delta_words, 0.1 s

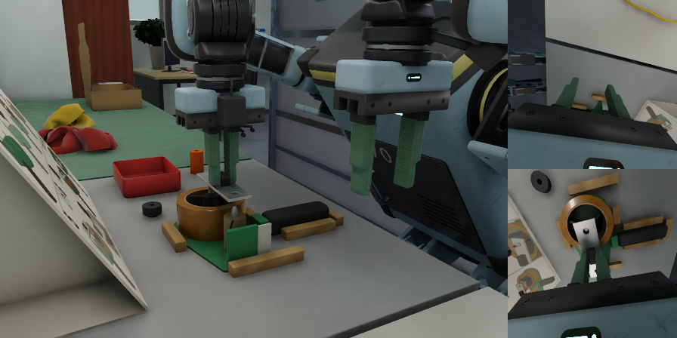R -43 178 560, 1 100 0, 88 -1 47, 13. L 138 137 422, -1 100 0, -89 -1 -45, 50. Base. Camera 279, 0 29 96, 100 -1 0

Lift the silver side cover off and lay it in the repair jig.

R up 3 tipaway 0 close 13 L right 0 B500500500
